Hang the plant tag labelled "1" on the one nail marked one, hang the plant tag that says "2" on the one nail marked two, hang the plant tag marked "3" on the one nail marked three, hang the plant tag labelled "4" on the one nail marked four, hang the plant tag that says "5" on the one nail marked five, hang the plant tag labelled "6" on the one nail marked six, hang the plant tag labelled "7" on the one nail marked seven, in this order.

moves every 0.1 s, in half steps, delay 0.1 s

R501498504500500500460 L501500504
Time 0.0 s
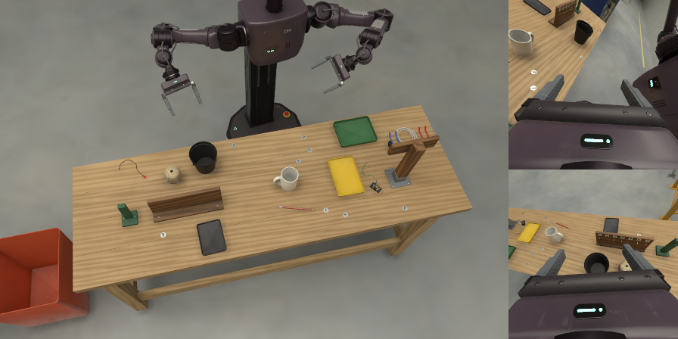C562 R433835499540558429412503453110e396839607 L570850550414547478457458580110e652843636

R512504502503500501460
R528514500506498504460e500482496
R551526497507498506500e500478494 L501498502
R574538497506496504460
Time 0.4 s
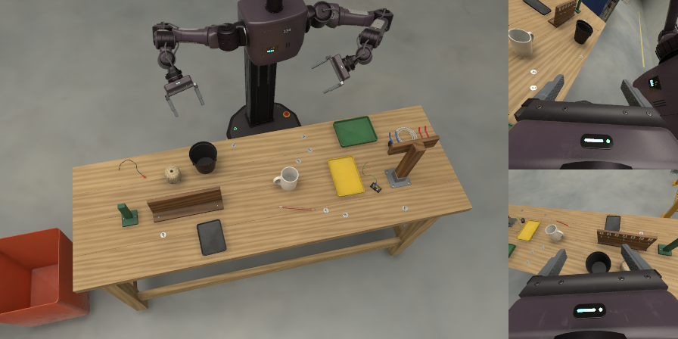C562 R437838498540560431412503452098e396838606 L570850550414547478457458580110e652843636

R588544493505496502460
R591546492503496501464
R592546494501496502500
R592546494501496502500
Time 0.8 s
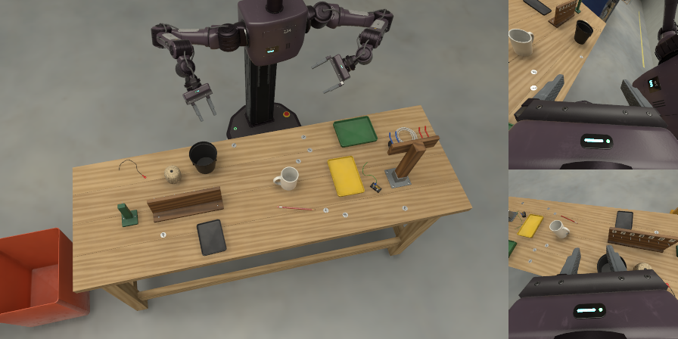C562 R456848496540564434414503450042e396835602 L570850550414547478457458580110e652844635

R592546494500494500500
R592546494498494501500
R591548496498496501500
R592548498500496500500
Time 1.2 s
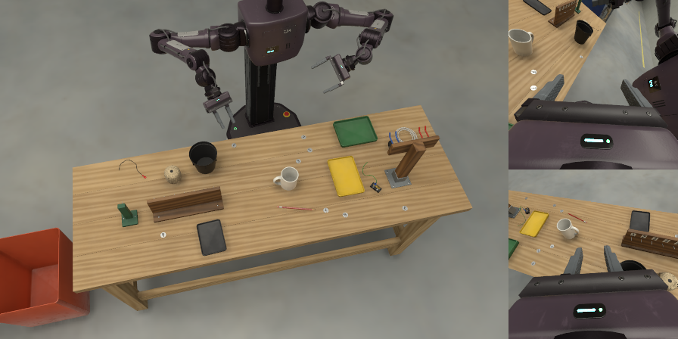C562 R476859494542564436416502446040e396833591 L570850550414547478457458580110e652844635

R591548501500496500500
R591548501500496500500
R590548505503494503500
R589550508510494509500e555508388
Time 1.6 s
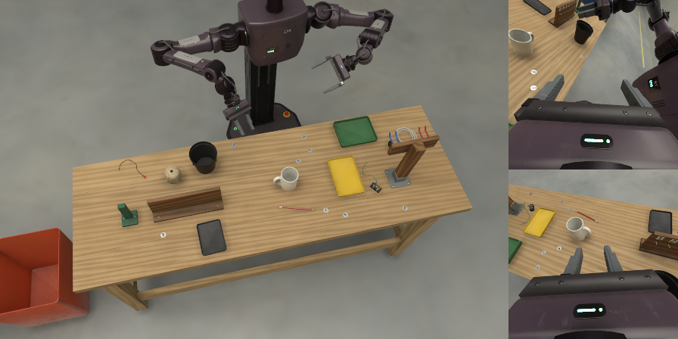C562 R496870493544565438417502444040e400833574 L570850550414547478457458580110e652843636

R588552510516496513500e573504381
R588552510522496517500e592498378
R588554515524496518500e604492388
R586554517524496518500
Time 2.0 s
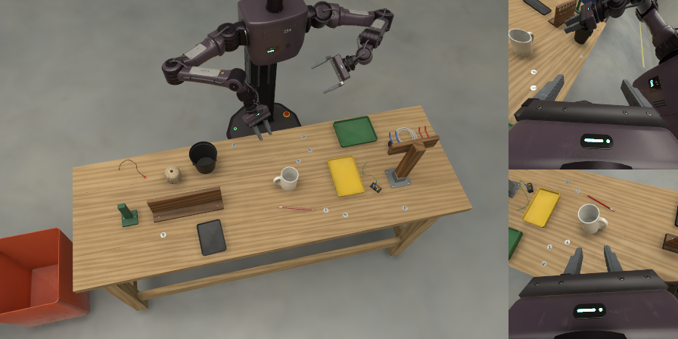C562 R516882495539577449419502441040e415834549 L570850550414547478457458580110e652843636

R585552520524494518500e618488417
R584552523525494520500e624464434
R582552523523496521500e624456449
R583550525523496519500e629464462
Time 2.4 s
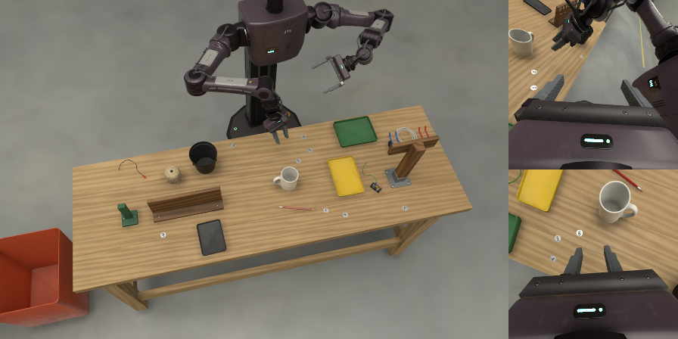C562 R535894499527590467421501438040e440830531 L570850550414547478457458580110e652843636

R584550527523494519500e636476474
R581552526523494521500e639482488
R579552527523496519500e645482503
R577548527523496519500e642488517
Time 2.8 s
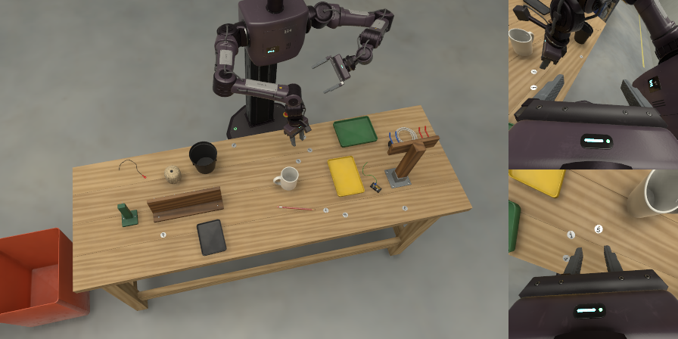C562 R554906504513598485423500436040e469823525 L571850550414547478457458580110e652843636

R568540525519496516500e631496528
R555534519513496512500e611510531
R537524513510498509500e577514527
R523516510506498504500e553518520
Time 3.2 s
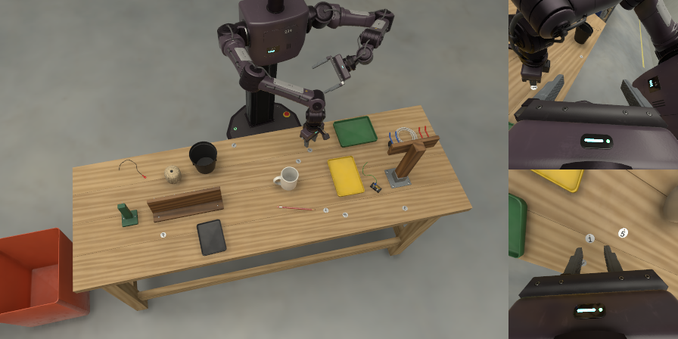C562 R568915508502600498425500434040e497822530 L571850550414547478457458580110e652843636

R513508506
R501502504500500500500
hold
hold
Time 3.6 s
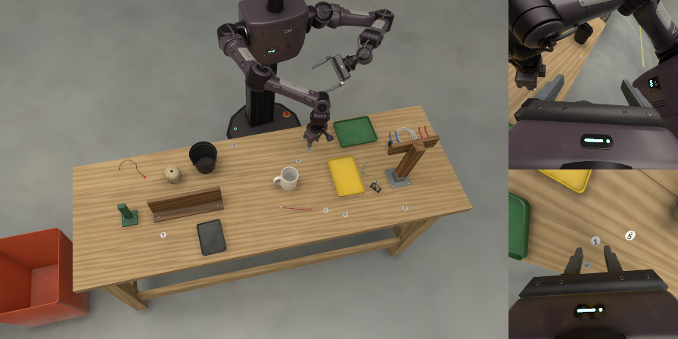C562 R571917509500600500425500433040e504824532 L571850550414547478457458580110e652843636

hold
R498498501
R498502501500500500496
R494514502
R492530501
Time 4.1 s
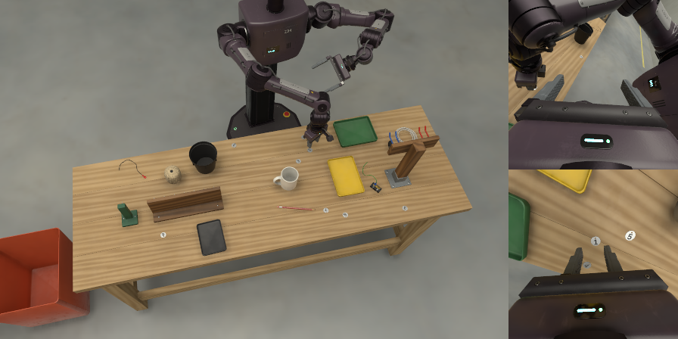C562 R571918509500600500425500433040e504825533 L571850550414547478457458580110e652843636

R491546499
R491552499500498500497
R492546501
R494534500
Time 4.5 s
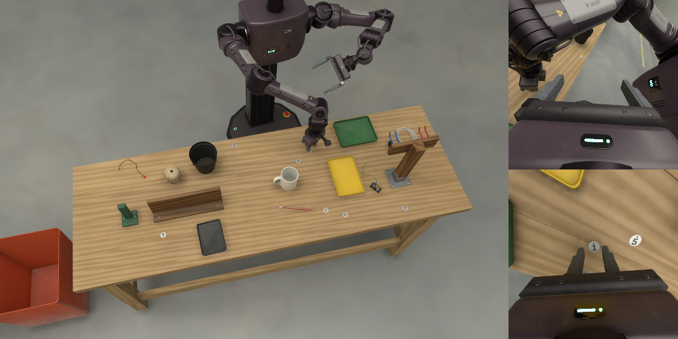C562 R570928509499600500426500433033e504830532 L571850550414547478457458580110e652843636

R496524501499500498500
R496516501
R498506501
hold
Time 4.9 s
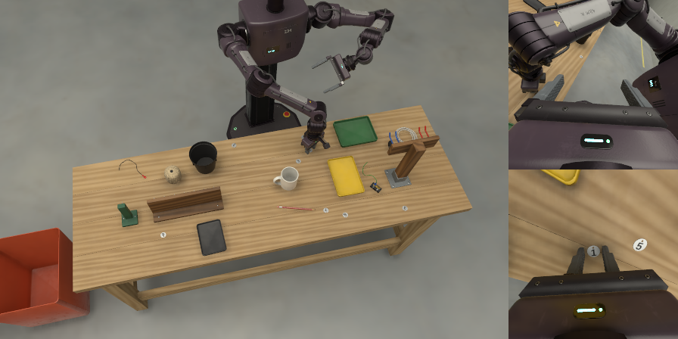C562 R570932509500600500426500433033e505833532 L571850550414547478457458580110e652843636

hold
R498504501500500500496
hold
hold
hold
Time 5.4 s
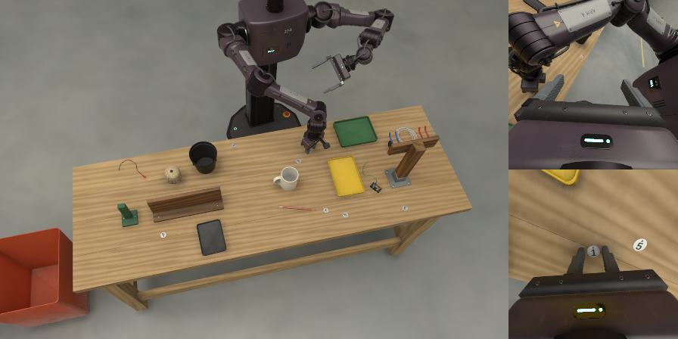C562 R570932509500600500426500433033e505833532 L571850550414547478457458580110e652843636

hold
R497504503502500499496
hold
R496504501500500500496
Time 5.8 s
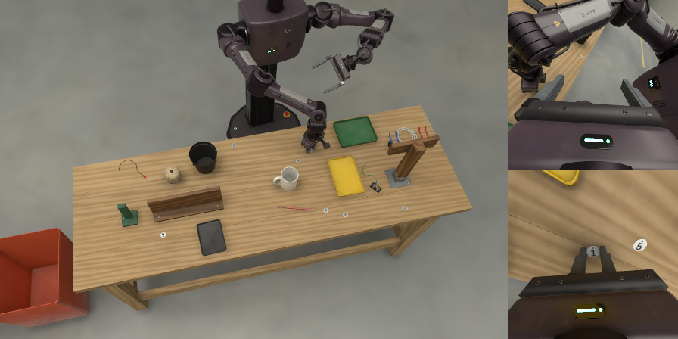C562 R570932509500600500426500433025e505833532 L571850550414547478457458580110e652843636

hold
R496504501500500500496
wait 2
R498482501497502499505
R497458497496502495500
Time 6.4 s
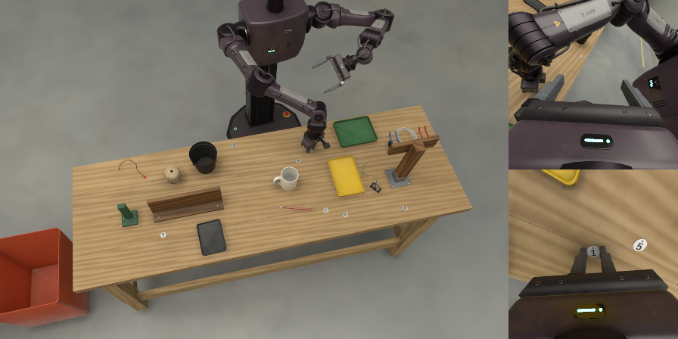C562 R570932509500600500426500433024e505833532 L571850550414547478457458580110e652843636

R498428484489504489500
R497412471483506483500
R495410455480506482500
R494416440477508481500
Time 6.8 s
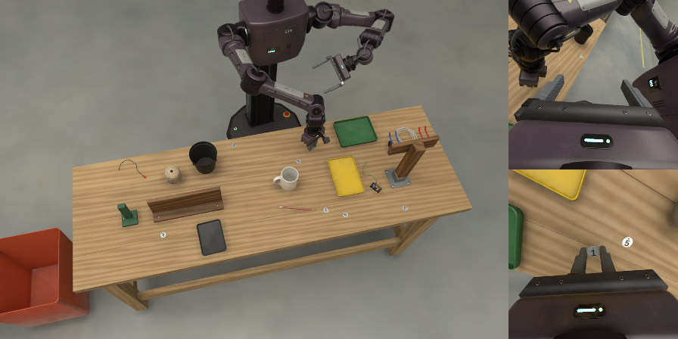C562 R570919505507599492424500435024e496825529 L571850550414547478457458580110e652843636

R494418431476508482500
R494418429476508482500
R491420428476508482500e460466501
R487420428476508482500
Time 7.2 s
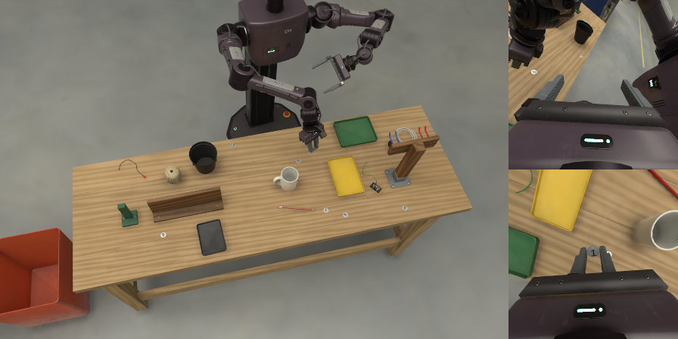C562 R569901490520594473420500440024e485817528 L571850550414547478457458580110e652843636

R478422429476506482500
R470424430476506482500
R461428429474508482500
R453434430474508482500
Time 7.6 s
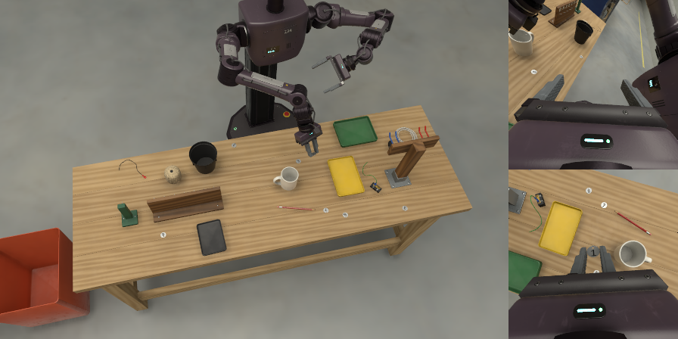C562 R565884474530584455417500444024e474811528 L571850550414547478457458580110e652843636

R441440433474508484500
R432448437477508485500
R423456442480508488500e433500511
R415466448486508493500e439500513
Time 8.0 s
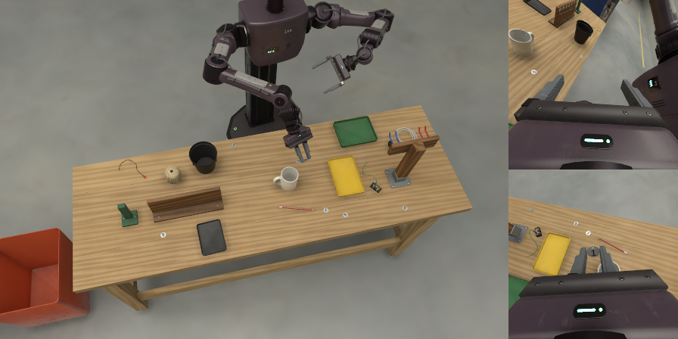C562 R553870459536570439414500449024e459810529 L571850550414547478457458580110e652843636

R411476454494508496500e443504514
R406484458497508499500e449508514
R403492461500508500500e449508518
R401496466500508500500
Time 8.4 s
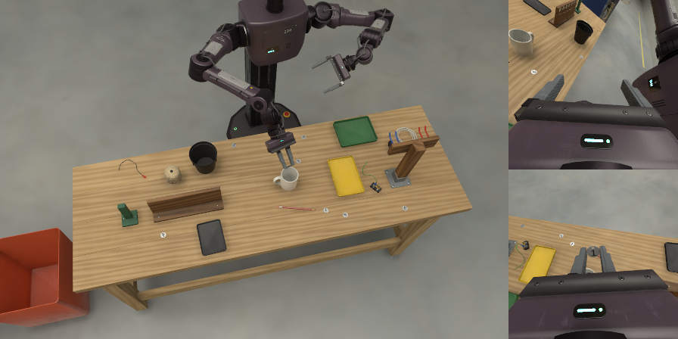C562 R534865448535565432411500455024e445810533 L571850550414547478457458580110e652843636

R399500473500508500500
R398508480500508500500
R398512487500508500500
R398516493500508500500
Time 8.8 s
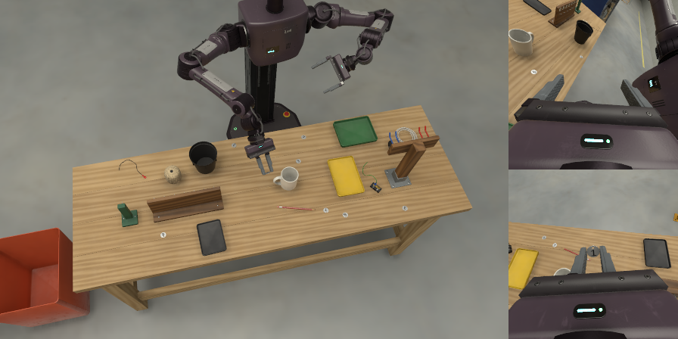C562 R512865441531565430408500460024e433813538 L570850550414547478457458580110e652843636

R399522501500508500500e449520533
R402528508500508500500e450520537
R406534518500508500500
R409540525500508500500
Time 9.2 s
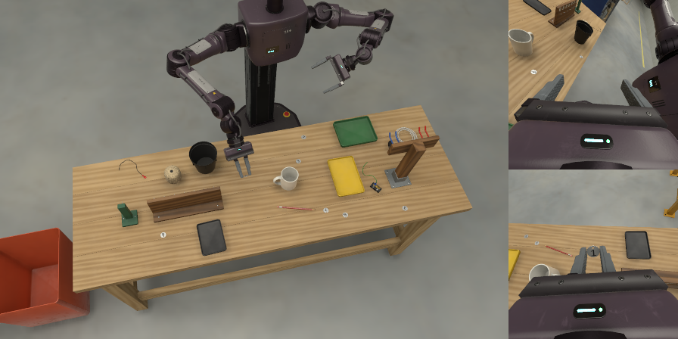C562 R490870441527565429406500465024e420818546 L570850550414547478457458580110e652843636

R414542534500508500500
R420548542500508500500
R425552549500506500500
R431552553500506500500
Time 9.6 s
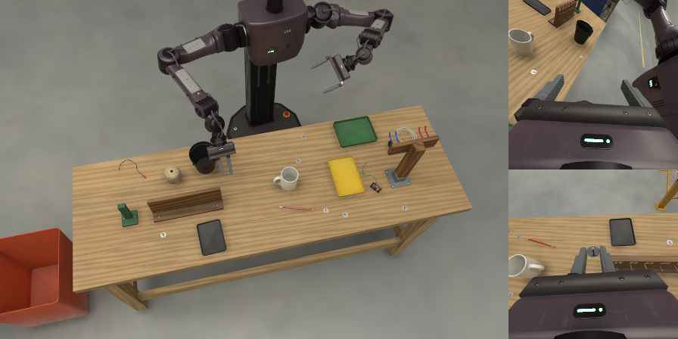C562 R470880448522565427404500471024e408827558 L570850550414547478457458580110e652843636

R436554555503508501500
R443556552505508502500
R459558531510506503500
R475558508514504503500
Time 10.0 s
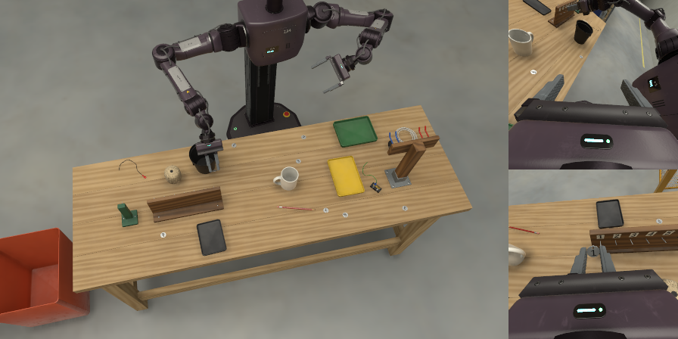C562 R456893459518566427403500476024e401836572 L570850550414547478457458580110e652843636

R490548491512504504500
R500532483508502503500
R504520483504502500500
R504514488
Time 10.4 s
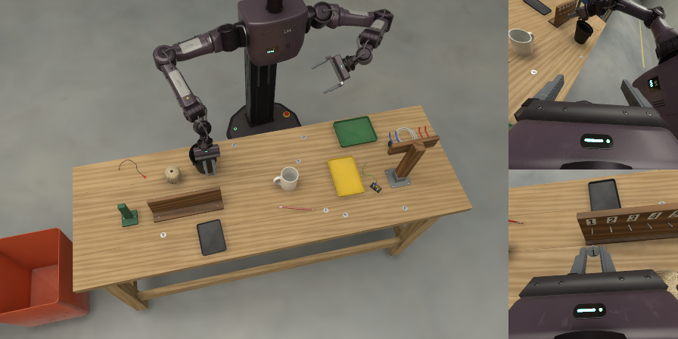C562 R453904458515573433402500479024e403834567 L570850550414547478457458580110e652843636

R503506497500500500500
R501500502
hold
hold
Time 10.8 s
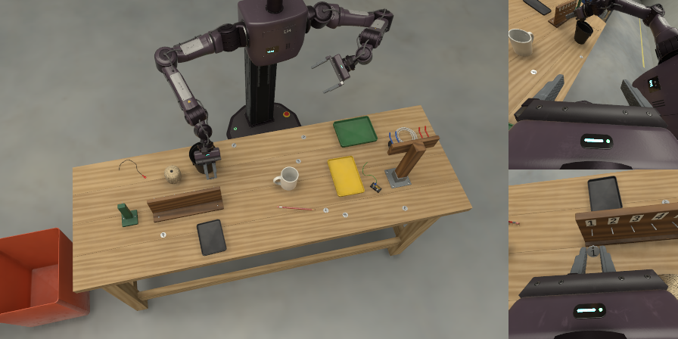C562 R453906456514573433402500479024e404833564 L570850550414547478457458580110e652843636

hold
hold
R501494504
hold
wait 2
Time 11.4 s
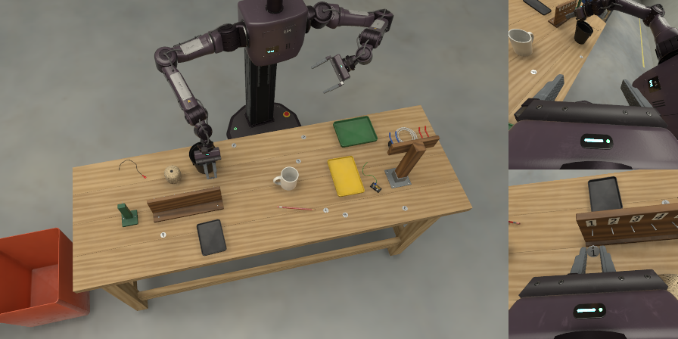C562 R453905456514573433402500479024e404833564 L570850550414547478457458580110e652843636

R504506488498500501500
R507514474496498501500
R506514472
R505510479
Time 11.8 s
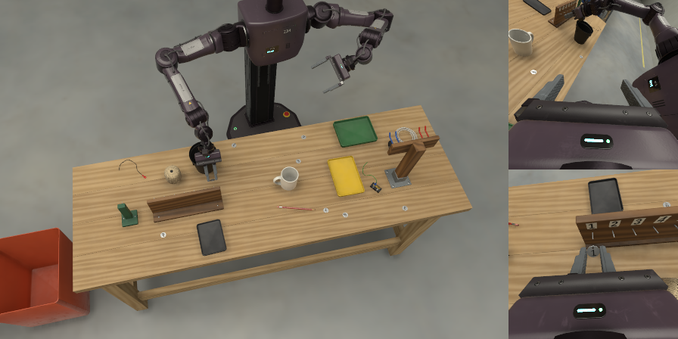C562 R454907453514572433402500479024e406832561 L570850550414547478457458580110e652843636

R503504490497500499500
hold
hold
hold
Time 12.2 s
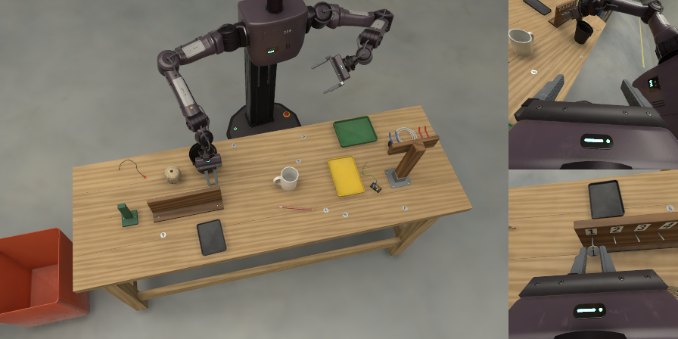C562 R454909450515572432402500479024e407832559 L570850550414547478457458580110e652843636

hold
hold
R503496501
R502496499
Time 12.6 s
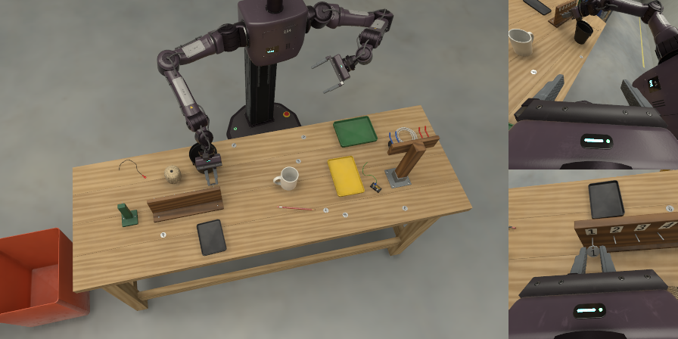C562 R454909450515572432402500478024e407832559 L570850550414547478457458580110e652843636

R502498499
R501500497
R503500497
R503500497
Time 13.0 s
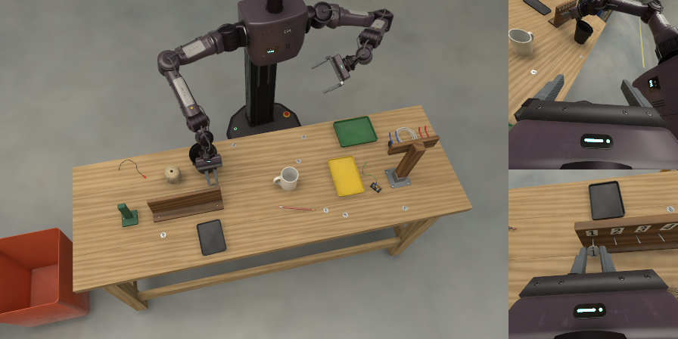C562 R455909449515572432402500478024e408832558 L570850550414547478457458580110e652843636

R500502496
R500502496
R501500497
hold
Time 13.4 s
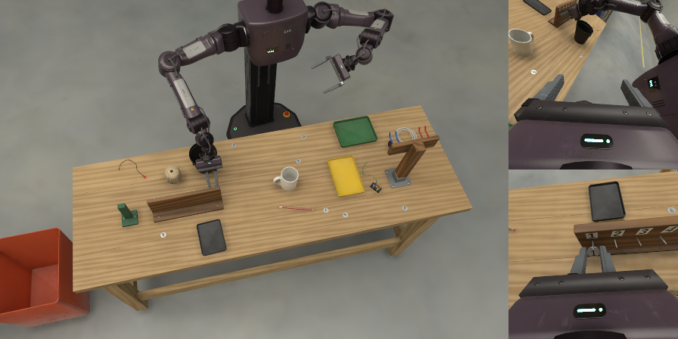C562 R455909447515572432402500478024e409832556 L570850550414547478457458580110e652843636

hold
hold
R501500497
R502502493
R503502492
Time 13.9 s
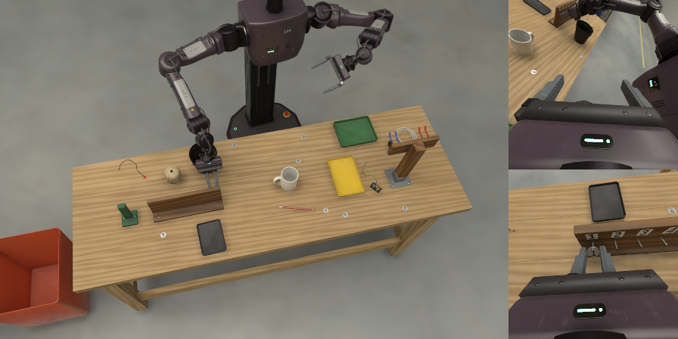C562 R455910447515572432402500478024e409832556 L570850550414547478457458580110e652843636

R503502492500500500514
R503500497500500500512
hold
hold
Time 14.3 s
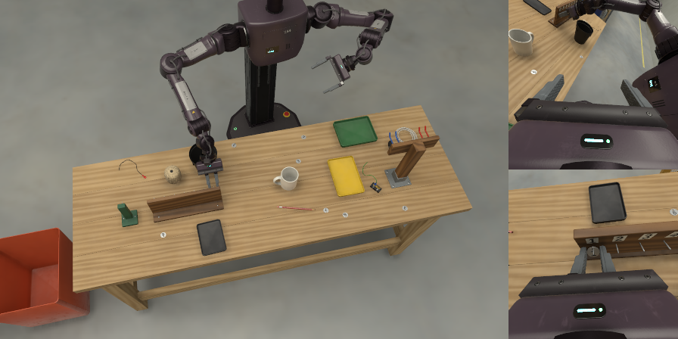C562 R456911445515572432402500478024e411831554 L570850550414547478457458580110e652843636

hold
hold
hold
hold
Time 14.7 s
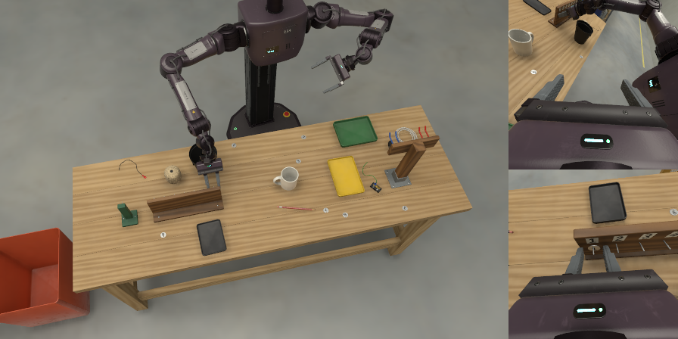C562 R456911445515572432402500478036e411831554 L570850550414547478457458580110e652843636

R497490519500500500504
R492480535497502499500
R489458547491506499500
R489438554488508498500
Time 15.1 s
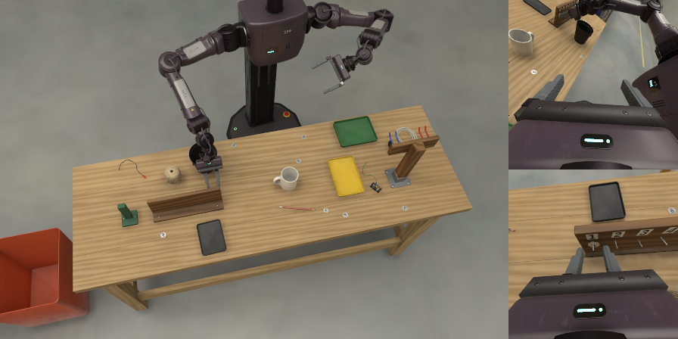C562 R455909448515571431402500479036e408832558 L570850550414547478457458580110e652843636

R493422543502512499500
R502420533518512502500
R516436545526512505500
R525460568529514503500
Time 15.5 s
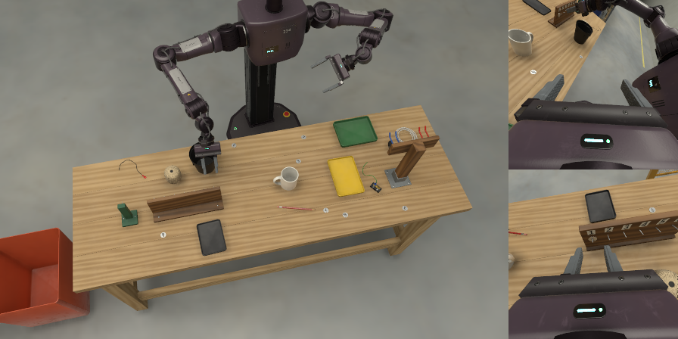C562 R453893458510572431401500487040e403833566 L570850550414547478457458580110e652843636

R532482586529514503500
R534498598531514503500
R536512602530514501500
R537524599532514500500
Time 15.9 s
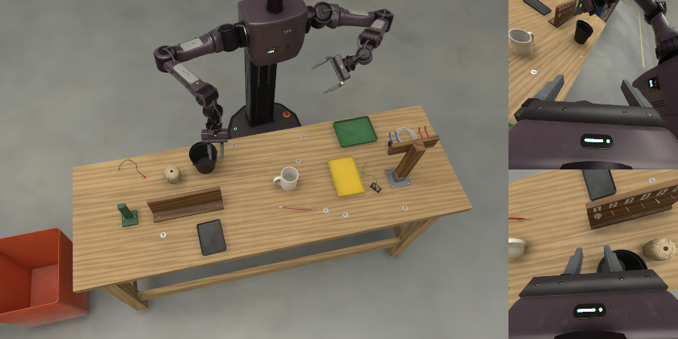C562 R460889475502585447400500497040e405830563 L570850550414547478457458580110e652843636

R535540594532514500500
R533554588532514500500
R530566581532514498500
R527572573531514496500e524494469
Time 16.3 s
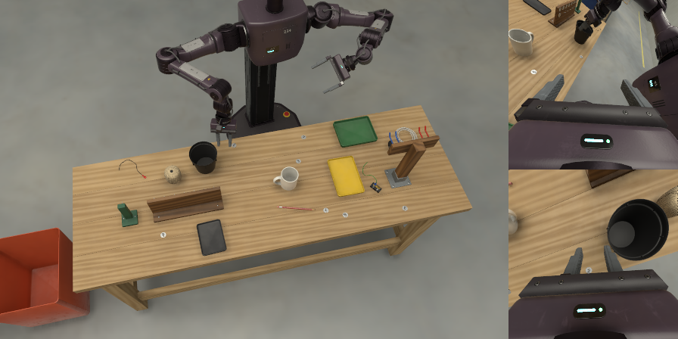C562 R467897495498595468400500507040e408828558 L570850550414547478457458580110e652843636

R524574566531514496500e522496470
R522572560528514495500e523500472
R518562551524510495500e519506477
R514548540517508495500e513510484
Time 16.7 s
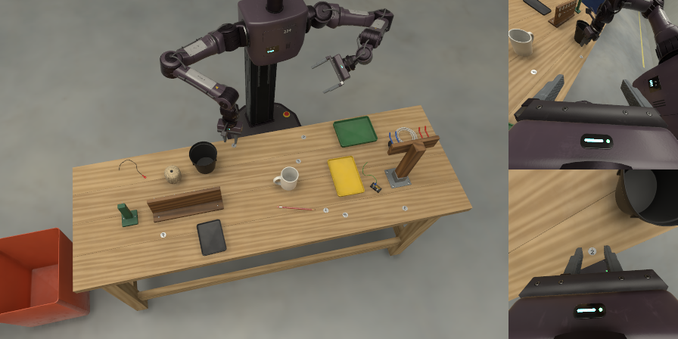C562 R473913509498599490402500518040e413827552 L570850550414547478457458580110e652843636

R509532529512506497500
R505518519
R504508509502500499500
hold
